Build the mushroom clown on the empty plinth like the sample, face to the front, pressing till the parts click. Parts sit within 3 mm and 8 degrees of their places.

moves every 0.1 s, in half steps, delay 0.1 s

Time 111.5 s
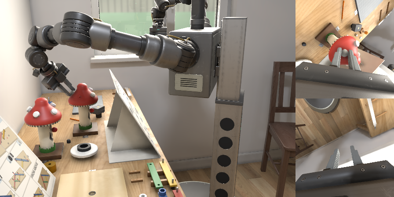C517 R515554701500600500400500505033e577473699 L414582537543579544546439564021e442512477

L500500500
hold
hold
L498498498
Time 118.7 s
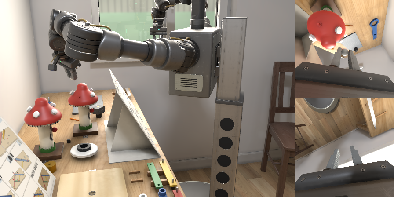C517 R515553701500600500400500505033e577473699 L416567540502581559413472541021e454520451

L539540428518456461500
L534546456511468471500
L523540485505484482500
L510530504502496494500
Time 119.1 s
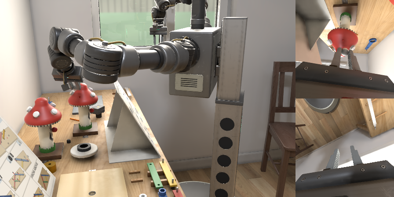C517 R515553701500600500400500505033e577473699 L424574524502571570400497506021e469532433

L504518508
hold
hold
hold
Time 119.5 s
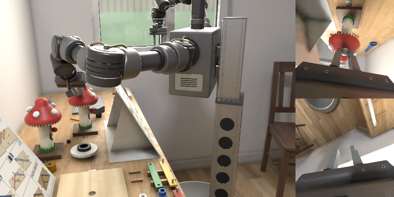C517 R515554702500600500400500505033e577473699 L425579525503571571400500504021e470533432

L500510498
L500520500
L502520504
L502516510
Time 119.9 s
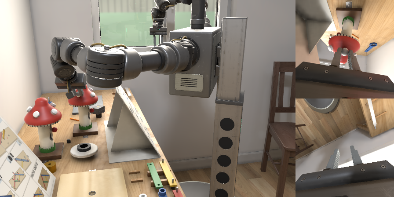C517 R515553701500600500400500505033e577473699 L425580524503571571400500504021e470534432

L501512512
L499510512
L501514516
L501518520498500500500
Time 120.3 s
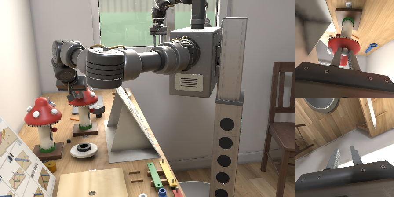C517 R515553701500600500400500505033e577473699 L426583525502570571400499503021e470535432

R498504504 L501522524
R500504506 L501522526
L503516520
hold
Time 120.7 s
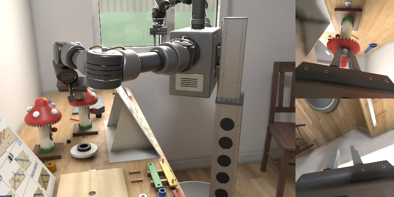C517 R515553701500600500400500505033e577473699 L425584526501571571400499502021e469535433

hold
hold
L502508510
L502502502500502498513
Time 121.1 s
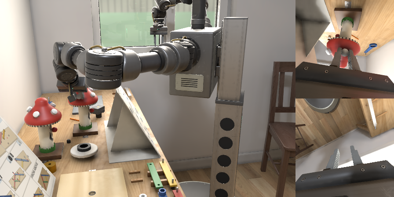C517 R516553701500600500400500505033e578473699 L425584527501571571400498503020e469535433

R496502504 L500500500
L500500500500500498500
hold
R498498498 L502498496
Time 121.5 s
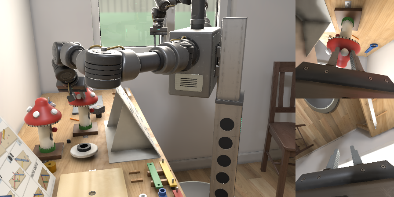C517 R515554702500600500400500505033e578473699 L425584527502571570400499504032e469535433

L502490492
L501484486
L501482484
R502500500 L501484488
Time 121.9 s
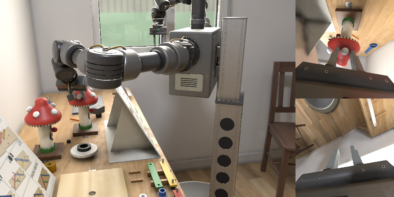C517 R515553701500600500400500505033e577473699 L426582525502571570400500503033e470535432

L498490494
hold
hold
L500500500500500500467
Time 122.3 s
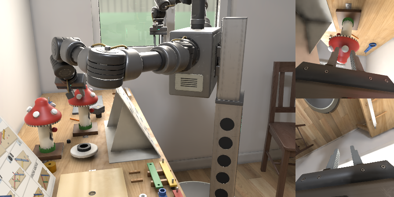C517 R515553701500600500400500505033e577473699 L425580523502571570400500503033e471534431

hold
hold
hold
hold
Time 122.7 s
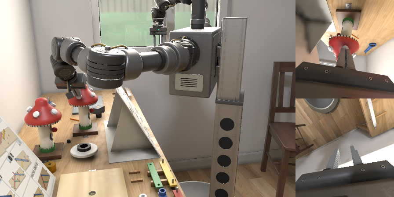C517 R515553701500600500400500505033e577473699 L425580523502571571400500503000e471534431

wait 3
L500502502
L500506504
L502508508
L502508508
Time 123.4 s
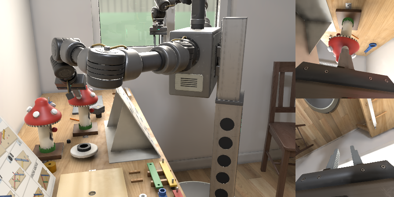C517 R515553701500600500400500505033e577473699 L425581524502571571400500503000e471534432

L500508508
L500510510
L499514512
L501516516
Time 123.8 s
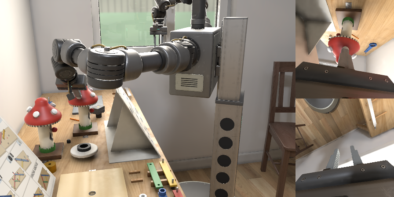C517 R515553701500600500400500505033e577473699 L426581524501571571400499503000e471535432

R498504504 L501520520
L501524522
L501526526
L501530528
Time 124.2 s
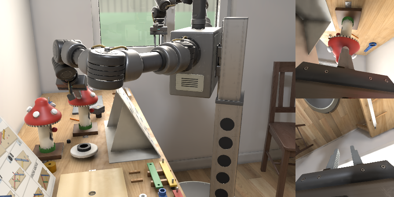C517 R516553701500600500400500505033e577473699 L426581525500570571400498502000e471535432

R496504506 L499532528
R494504506 L496504504498500498500 B500500500
hold
hold
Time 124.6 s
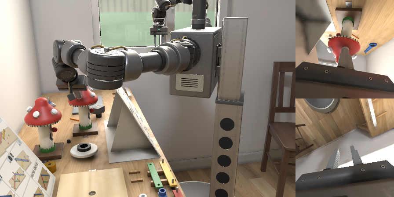C517 R515554701500600500400500505033e578474699 L425582525501570571400499502000e470535432

hold
L502504504
R498502502
R498502502 L502506502500502500500
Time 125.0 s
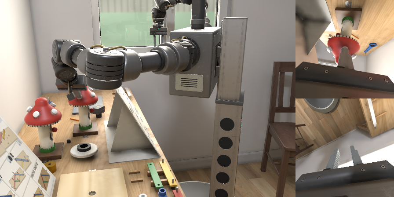C517 R515553701500600500400500505033e577473699 L425582525501571571400499502000e470535432

L502506502498504498500
L502502498
L502494492
R502500500 L498478492498500500500
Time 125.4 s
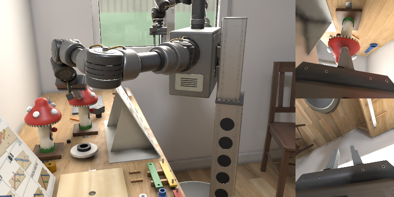C517 R515554701500600500400500505033e577473699 L425582525503571570400500504000e470535433

L490456504496500502500
L483442527492500502500
L479436559486500499500
L480438587480500499500
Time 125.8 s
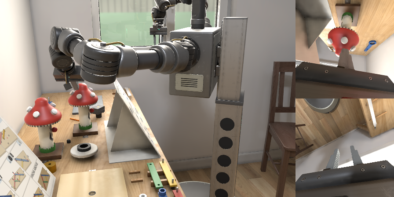C517 R515553701500600500400500505033e577473699 L424574526502573568400500504000e467531435

L487446602478500501500e423436602
L493456608478500501500e431432613
L497464610480500501500e444426619
L499470614480500501535e458418628
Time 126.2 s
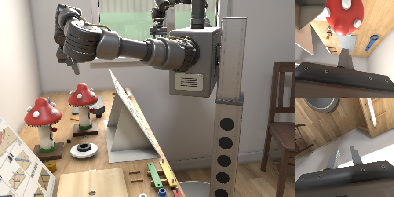C517 R515554701500600500400500505033e577473699 L420561550503584555400501504000e451519456

L499476614480500501500e472418633
L499478608482500501500e482432631
L500482592486500501500e493450614
L499486570490500502500e502460588
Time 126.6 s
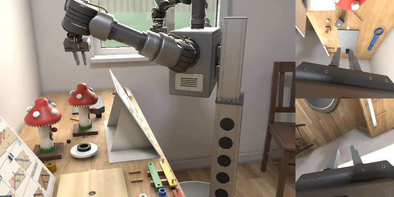C517 R515554702500600500400500505033e577473699 L420556574502591542400501504031e444502485

L498488546494500502500e507468560
L499492526e506478532
L500498510500500500500
hold
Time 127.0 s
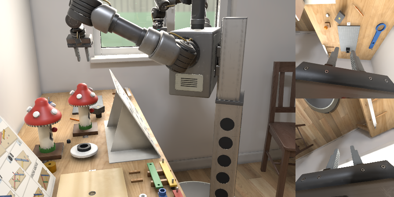C517 R515554701500600500400500505033e577473699 L420554583502592538400500504035e445495499

hold
hold
R500500500
hold
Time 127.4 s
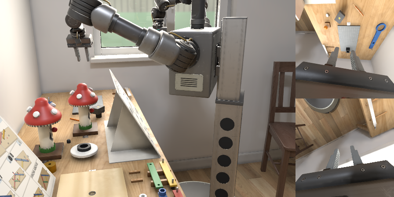C517 R515554701500600500400500505033e577473699 L420554583502592538400501504035e445495500

hold
hold
hold
hold
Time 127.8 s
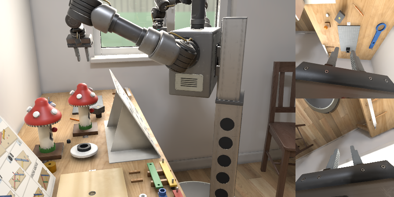C517 R515554701500600500400500505033e577473699 L420554583502592538400501504035e445495500

hold
hold
hold
hold
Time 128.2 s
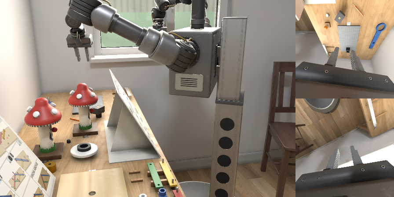C517 R515554701500600500400500505033e577473699 L420554583502592538400501504035e445495500

done
